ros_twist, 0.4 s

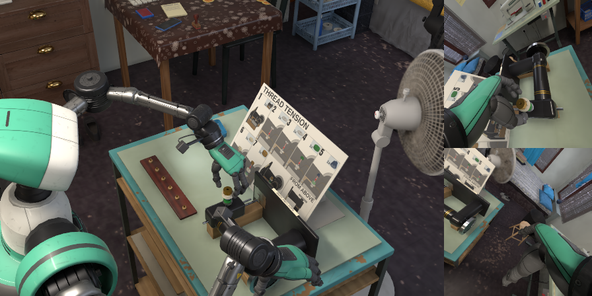R 407 -436 350, 0 0 -100, 100 0 0, 96, tips 15 -12 123, 21 106 124, 4 106 125, -13 107 122, -28 104 102. L 541 -4 178, 0 -1 -100, -43 90 -1, 44, tips 15 -17 124, 24 -76 126, 6 -76 125, -10 -41 65, -22 -40 58. Base. Camera -6 -906 1222, 38 66 -65, 87 -50 0

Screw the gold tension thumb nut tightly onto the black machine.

right_twist: {linear: {x: 0.000, y: 0.000, z: 0.000}, angular: {x: 0.00, y: 0.00, z: 0.00}}
right_gripper: {position: 0.096}
right_thumb: {thumb_x: 0.000, thumb_y: 0.000, thumb_z: 0.000}
right_index: {index_x: 0.000, index_y: 0.000, index_z: 0.000}
right_middle: {middle_x: 0.000, middle_y: 0.000, middle_z: 0.000}
right_ring: {ring_x: 0.000, ring_y: 0.000, ring_z: 0.000}
right_little: {little_x: 0.000, little_y: 0.000, little_z: 0.000}
left_twist: {linear: {x: -0.006, y: 0.010, z: 0.078}, angular: {x: 0.00, y: 0.00, z: 0.34}}
left_gripper: {position: 0.044}
left_thumb: {thumb_x: 0.000, thumb_y: 0.000, thumb_z: 0.000}
left_index: {index_x: 0.000, index_y: 0.000, index_z: 0.000}
left_middle: {middle_x: 0.000, middle_y: 0.000, middle_z: 0.000}
left_ring: {ring_x: 0.000, ring_y: 0.003, ring_z: 0.001}
left_little: {little_x: 0.001, little_y: 0.001, little_z: 0.003}
cmd_vel: {linear: {x: 0.000, y: 0.000}, angular: {z: 0.000}}
